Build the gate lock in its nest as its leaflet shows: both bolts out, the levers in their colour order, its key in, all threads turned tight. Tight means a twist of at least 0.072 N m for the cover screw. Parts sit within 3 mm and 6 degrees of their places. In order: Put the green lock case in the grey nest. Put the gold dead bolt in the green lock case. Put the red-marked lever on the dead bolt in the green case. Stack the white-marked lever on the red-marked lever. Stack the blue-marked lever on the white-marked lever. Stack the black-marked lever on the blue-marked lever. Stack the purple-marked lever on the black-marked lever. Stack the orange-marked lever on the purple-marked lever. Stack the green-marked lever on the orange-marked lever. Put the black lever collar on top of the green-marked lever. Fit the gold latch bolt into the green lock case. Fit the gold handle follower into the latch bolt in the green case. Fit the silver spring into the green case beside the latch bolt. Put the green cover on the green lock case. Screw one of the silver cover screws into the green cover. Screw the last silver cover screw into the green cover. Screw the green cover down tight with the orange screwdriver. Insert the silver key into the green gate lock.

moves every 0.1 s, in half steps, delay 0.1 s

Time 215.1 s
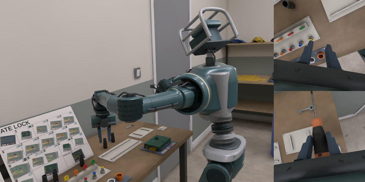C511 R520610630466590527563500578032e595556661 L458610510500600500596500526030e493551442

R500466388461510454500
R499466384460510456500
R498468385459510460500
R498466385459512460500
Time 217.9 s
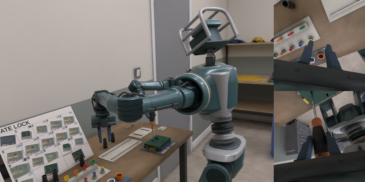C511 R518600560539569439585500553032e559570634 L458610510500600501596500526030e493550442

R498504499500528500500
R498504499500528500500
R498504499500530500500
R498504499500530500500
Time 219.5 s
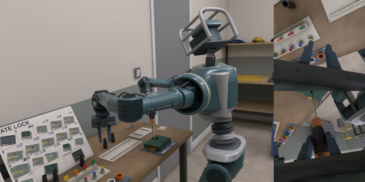C511 R518596559515570430598500521032e567569644 L458610510500600501596500526030e493551442

hold
R531500515498476499500
R562500532498452499500
R576502540500442500500
R576502540500440500500
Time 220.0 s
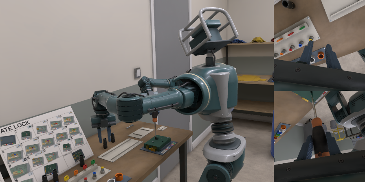C511 R526596563530569434591500541032e568570644 L458610510500600501596500526030e493551442

R576502540500438500500
R570502540500442500500
R544500527500462500500
R518500511
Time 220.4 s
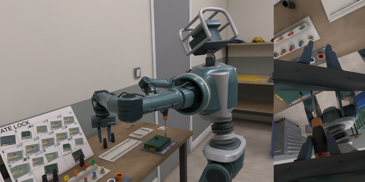C511 R540596571554569451567501574032e569571644 L458610510500600501596500526030e493551442

hold
hold
R498508499502500499500
R498514499
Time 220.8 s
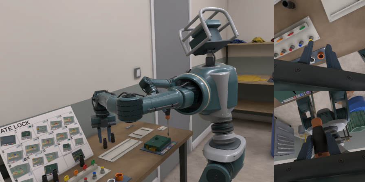C511 R541596572555569453565501576032e568571644 L458610510500600501596500526030e493551442

R498516499
R498512499
R500510500
R500510500
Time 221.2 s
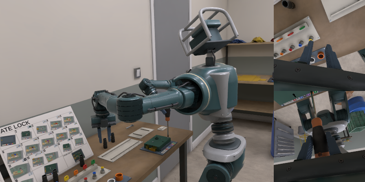C511 R541599571555569453565500576032e568572644 L458610510500600501596500526030e493551442

hold
hold
hold
R500506500500512500500
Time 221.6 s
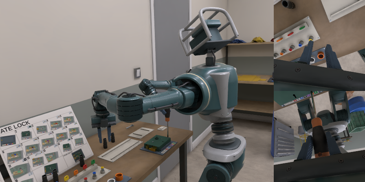C511 R541599572555569453565500576032e568572644 L458610510500600501596500526030e493551442

R501506498500522500500
R501506498500528500500
R501506498500530500500
R500504500500530500500e535498524
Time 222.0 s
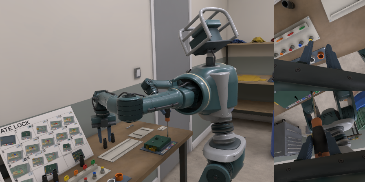C511 R541600571546569444578500563032e574573648 L458610510500600501596500526030e493551442

R500504500500528500500
R500504500500528500500
R500504500500530500500
R498504499500530500500
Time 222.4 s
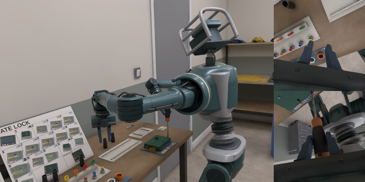C511 R541600571533569435589500546032e581573652 L458610510500600501596500526030e493551442

R498504499500528500500
R498504499500518500500
R500502500
R500498500502494501500
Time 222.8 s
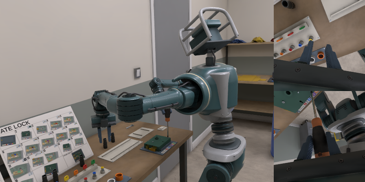C511 R541600571525569432594500535032e585573654 L458610510500600501596500526030e493551442

R501490498502484501500
R501480496500486500500
R502474494500494500500
R503482497
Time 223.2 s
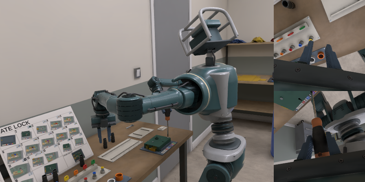C511 R541596571531569434591499542032e582571653 L458610510500600501596500526030e493551442

hold
hold
hold
R495476517509498505500
R491458541520492510500
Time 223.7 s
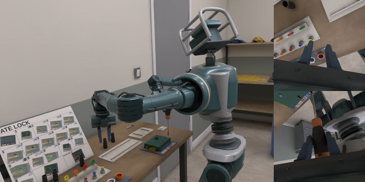C511 R541595571531569435591499542032e581569653 L458610510500600501596500526030e493551442

R484482572538486519500
R479522598551480526500
R473542613556478532500
R471544614554478536500
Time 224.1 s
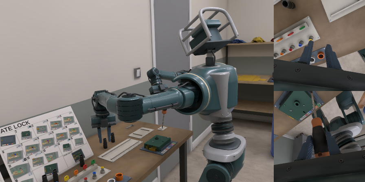C511 R537594588524589461585500552032e582560655 L458610510500600501596500526030e493551442

R471542614556478538500e533474517
R469540612553478540500e541480517
R467538613550478543500
R467538611550478545500
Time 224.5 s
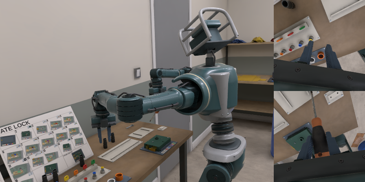C511 R531603612500600501576500565032e590556659 L458610510500600501596500526030e493550442

R466542609549478549500
R466544603546478550500
R469552589543478549500
R476560572536480543500
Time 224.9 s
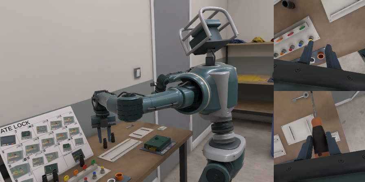C511 R524612634464588530564500576032e605561663 L458610510500600501596500526030e493550442

R484566550522488527500e543534501
R492570531e517526498
R495574517e503528497
R497576510e496534493
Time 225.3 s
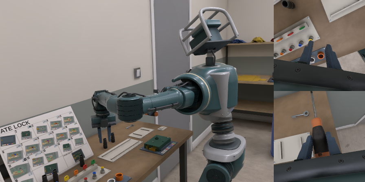C511 R520626644448577538559499581032e610568662 L458610510500600501596500526030e493551442

R501576504e498534493
R502570501e494530492
R500548500
R500524500
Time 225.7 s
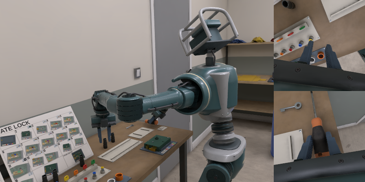C511 R521641644448577538559500581032e609574661 L458610510500600501596500526030e493551442

hold
R501502498
hold
hold
R500500500500500500511
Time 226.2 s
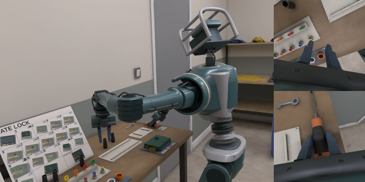C511 R521643644448577538559500581032e609575661 L458610510500600501596500526030e493551442

hold
hold
hold
R500484500
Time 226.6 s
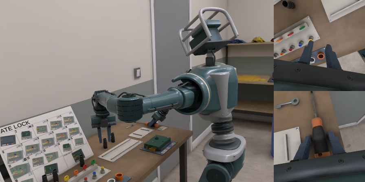C511 R521643644448577538559500581043e609575661 L458610510500600501596500526030e493551442

R500454500
R485436500498486499500
R464444503497460495500
R445462504498444493476e493448509
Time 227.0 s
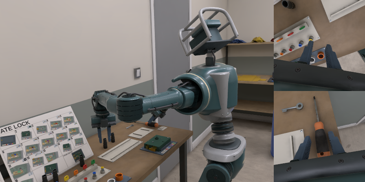C511 R518634644446577533553500585043e611569662 L458610510500600501596500526030e493551442

R441482503498438493500e479446507
R444496501500438494500
R445498504500438494500
R447498504500440494500
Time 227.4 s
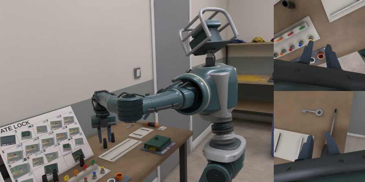C511 R506631645441581506510500599021e605560663 L458610510500600500596500526030e493551442

R451498503502444494500
R453500504504446495500
R453500504504446495500
R456502502504442495500e444550476
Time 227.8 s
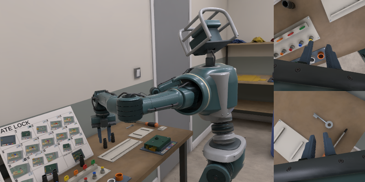C511 R496630646447583484470499596019e594561660 L458610510500600501596500526030e493551442

R458504503504440495500e434552467
R462510504504438493500e413536455
R460514503505442495500e403522444
R464534504505458497500e410526436
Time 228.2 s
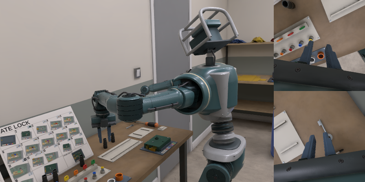C511 R487632647463586465432501574019e577569651 L458610510500600500596500526030e493551442

R473548507502476499500e426526436
R486534505
R496512505
hold
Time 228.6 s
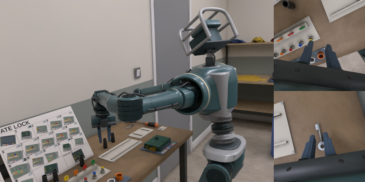C511 R482638647470586460421501562019e567572642 L458610510500600501596500526030e493551442

hold
R499500502502500501500
hold
R500506500
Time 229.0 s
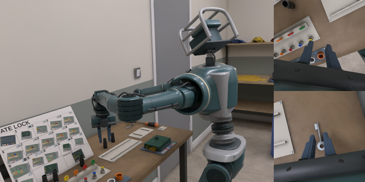C511 R482638647469587461421500562019e567572642 L458610510500600501596500526030e493551442

R501514498500502500500
R499524498
R498528499502502501500
R501526498
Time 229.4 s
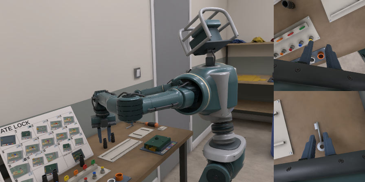C511 R482642647469587461422500563019e566575641 L458610510500600501596500526030e493551442

R500518500
R500508500
hold
hold
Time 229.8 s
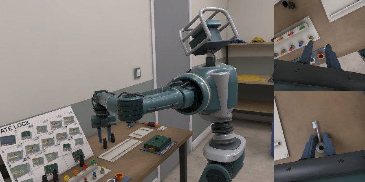C511 R482645647468587462422499563019e566576640 L458610510500600501596500526030e493551442

R499500502500500500480
hold
R500500500
hold
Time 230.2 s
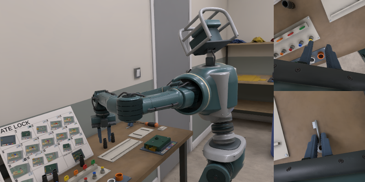C511 R482645647468587462422499563005e566576640 L458610510500600501596500526030e493551442

hold
R500486500
R500466500
R500446500
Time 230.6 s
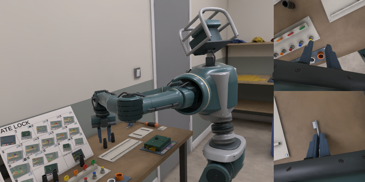C511 R482643647468587462422499563005e567574642 L458610510500600501596500526030e493551442

R501434498
R501426498e514458525
R502426499
R502426499
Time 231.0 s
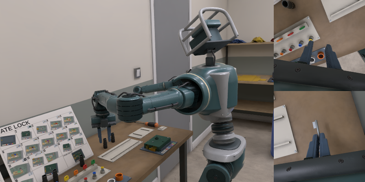C511 R482629647468587462422499563005e571566647 L458610510500600501596500526030e493551442

R500428500
R498448499
R500476500
hold
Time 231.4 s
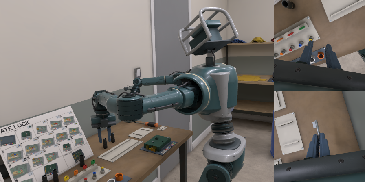C511 R482617647469587462422499563005e572562649 L458610510500600501596500526030e493551442

hold
hold
B499501500
B498505500
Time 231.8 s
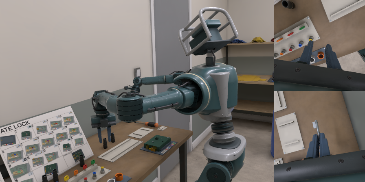C511 R482617647468587462422500563005e572562649 L458610510500600500596500526030e493551442

B497510500
R499500498 B497515500
B496520500
B494524500
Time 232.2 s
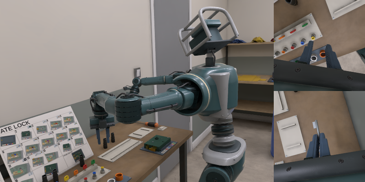C511 R480617641468587462422500563005e570562643 L456610504500600500596500526030e490551436

B493527500
B492530500
B492533500
B491536500
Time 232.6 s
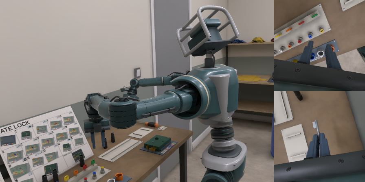C511 R476617629468587462422500563005e565562631 L451610492500600500596500526030e486551424

B491538500
B490538500
B490538499
B490538499
